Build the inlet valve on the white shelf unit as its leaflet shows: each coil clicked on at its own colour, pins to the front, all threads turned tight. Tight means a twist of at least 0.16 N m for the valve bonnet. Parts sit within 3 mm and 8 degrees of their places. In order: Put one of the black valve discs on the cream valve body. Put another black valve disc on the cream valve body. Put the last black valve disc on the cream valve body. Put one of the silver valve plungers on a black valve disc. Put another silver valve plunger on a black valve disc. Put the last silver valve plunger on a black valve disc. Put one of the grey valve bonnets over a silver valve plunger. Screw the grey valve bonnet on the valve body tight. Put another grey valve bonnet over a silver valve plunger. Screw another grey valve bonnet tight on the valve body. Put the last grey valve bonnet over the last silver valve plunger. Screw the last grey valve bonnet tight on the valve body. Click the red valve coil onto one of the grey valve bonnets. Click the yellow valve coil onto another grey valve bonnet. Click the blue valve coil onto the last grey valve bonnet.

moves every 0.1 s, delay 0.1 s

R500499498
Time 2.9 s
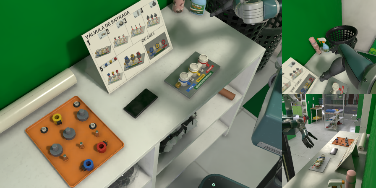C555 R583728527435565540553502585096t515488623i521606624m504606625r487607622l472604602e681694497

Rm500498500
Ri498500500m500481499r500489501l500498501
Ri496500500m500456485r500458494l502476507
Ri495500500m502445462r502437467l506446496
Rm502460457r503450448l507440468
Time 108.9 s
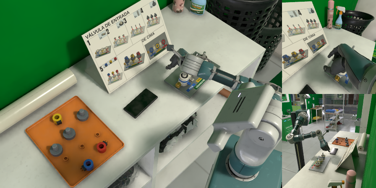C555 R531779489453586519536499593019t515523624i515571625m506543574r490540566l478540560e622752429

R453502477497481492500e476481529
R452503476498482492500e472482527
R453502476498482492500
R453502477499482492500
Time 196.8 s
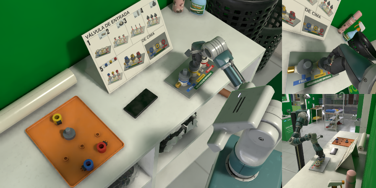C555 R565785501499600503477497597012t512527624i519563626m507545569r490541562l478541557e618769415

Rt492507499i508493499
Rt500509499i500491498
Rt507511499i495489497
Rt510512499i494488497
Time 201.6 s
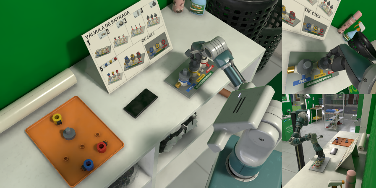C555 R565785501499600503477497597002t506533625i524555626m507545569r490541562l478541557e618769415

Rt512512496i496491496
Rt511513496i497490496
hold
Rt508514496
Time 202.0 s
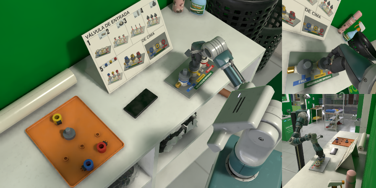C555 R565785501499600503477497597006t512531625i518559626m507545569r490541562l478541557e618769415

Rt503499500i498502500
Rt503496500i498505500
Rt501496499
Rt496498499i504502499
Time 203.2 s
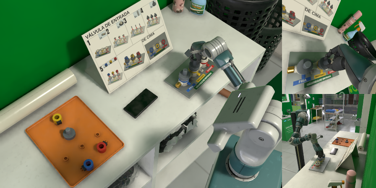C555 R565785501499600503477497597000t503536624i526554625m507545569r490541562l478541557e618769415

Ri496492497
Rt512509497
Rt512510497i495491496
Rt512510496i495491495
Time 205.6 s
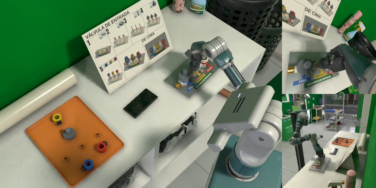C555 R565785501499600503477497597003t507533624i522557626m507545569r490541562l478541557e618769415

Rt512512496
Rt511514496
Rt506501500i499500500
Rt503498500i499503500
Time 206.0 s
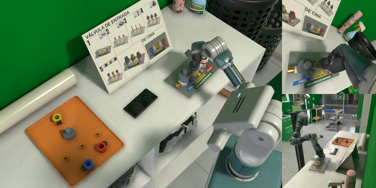C555 R565785501499600503477497597007t514531625i516559626m507545569r490541562l478541557e618769415

Rt502496499i499505499
Rt500497499i500503499
Rt493499500i505501500
Rt488503500i510498500
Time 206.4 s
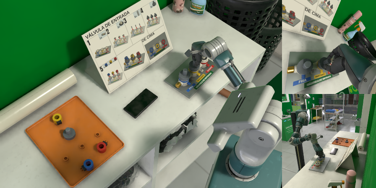C555 R565785501499600503477497597012t515527624i516564625m507545569r490541562l478541557e618769415

Rt487506500i512494500
Rt492507500i508493500
Rt500509500i501492499
Rt507511499i495489497
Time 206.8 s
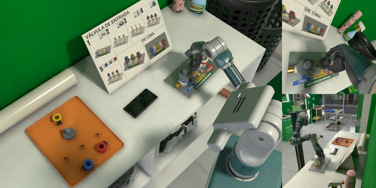C555 R565785501499600503477497597004t502533624i529558626m507545569r490541562l478541557e618769415

Rt510512498i493488496
Rt511508499i495492498
Ri496492497
Rt511508498
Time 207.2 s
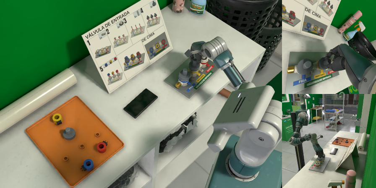C555 R565785501499600503477497597000t504535625i525555626m507545569r490541562l478541557e618769415

Rt512509497i496491496
Ri495491496
Rt512511496
Rt512512496i496489495
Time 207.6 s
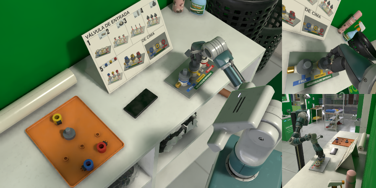C555 R565785501499600503477497597004t507532624i521558626m507545569r490541562l478541557e618769415

Rt511513496
Ri499488496
Rt505499500i498502500
R500499498t504497500i498505500
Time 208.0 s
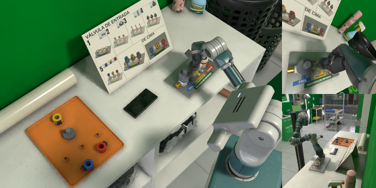C555 R565785501499600503477497597007t513530625i516560626m507545569r490541562l478541557e618769415

Rt502496500
Rt497498500i503502500
Rt490501500i509499500
Rt487505500i513495500
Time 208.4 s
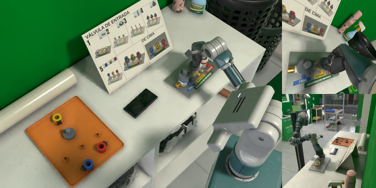C555 R565785501499600503477497597012t513527625i517564626m507545569r490541562l478541557e618769415

Rt489507500i511494500
Rt497508499i504493499
Rt505510499i497490498
Rt510512498i493487496
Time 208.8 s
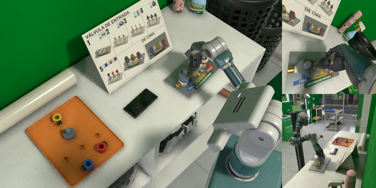C555 R565785501499600503477497597001t502535624i529556625m507545569r490541562l478541557e618769415

Rt511508499i494491497
hold
Rt511508498i496492496
Ri495492496
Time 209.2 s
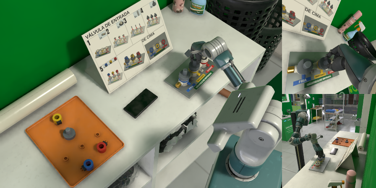C555 R565785501499600503477497597000t505535624i525555626m507545569r490541562l478541557e618769415

Rt512509497
Rt512510497i495491496
Rt512511496
Rt511512496i497489495
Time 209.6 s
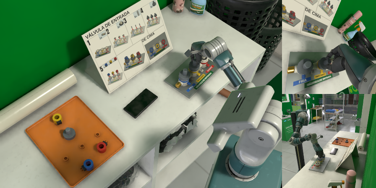C555 R565785501499600503477497597005t509532624i520558626m507545569r490541562l478541557e618769415

Rt510513496i498488496
Rt505500500i497501500
Rt504497500i499503500
Rt503496500i500504500
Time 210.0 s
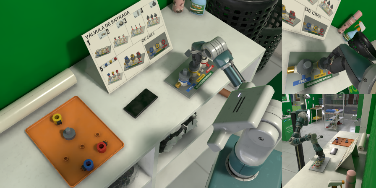C555 R565785501499600503477497597008t514530625i515561626m507545569r490541562l478541557e618769415

Rt499497500i502503500
Rt492499500i507501500
Rt487503500i511497500
Rt487507500i511494500
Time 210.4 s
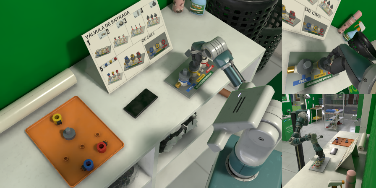C555 R565785501499600503477497597013t511527625i520564626m507545569r490541562l478541557e618769415

Rt493508499i506493499
Rt502510499i499491498
Rt508512499i494488497
Rt510511498i494488496
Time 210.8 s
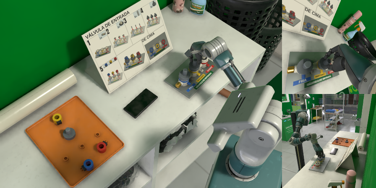C555 R565785501499600503477497597000t503536624i527555625m507545569r490541562l478541557e618769415

Rt511507499i496492497
R500500499i496492497
Rt511508498i495492496
Rt511509498
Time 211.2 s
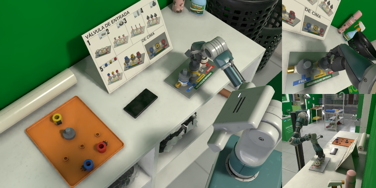C555 R565785501499600503477497597000t505535624i525555626m507545569r490541562l478541557e618769415

Rt512510497i495491496
Rt512511497
Rt512512496i496489496
Rt511513496
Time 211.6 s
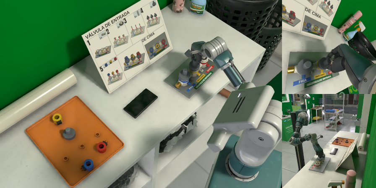C555 R565785501499600503477497597005t509532625i519559626m507545569r490541562l478541557e618769415

hold
Rt504498500i499502500
Rt503496500i499505500
Rt501496499i500504499
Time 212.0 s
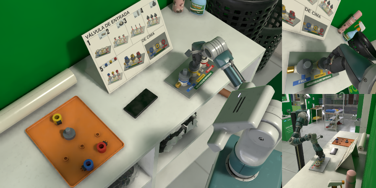C555 R565785501499600503477497597008t515530625i515561626m507545569r490541562l478541557e618769415

Rt495498499i504502499
Rt489502500i510499500
Rt487505500i513495500
Rt491507500i509493500
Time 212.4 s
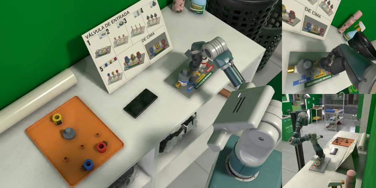C555 R565785501499600503477497597011t508528624i523563625m507545569r490541562l478541557e618769415

Rt498508500i502492499
Rt506511499i496489498
Rt510512498i494488496
Rt511508499i495492497
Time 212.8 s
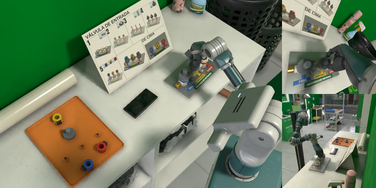C555 R565785501499600503477497597000t503536624i527554625m507545569r490541562l478541557e618769415

Ri495492497
Rt511507499
Rt511509498i495492496
Rt512509497i495491496
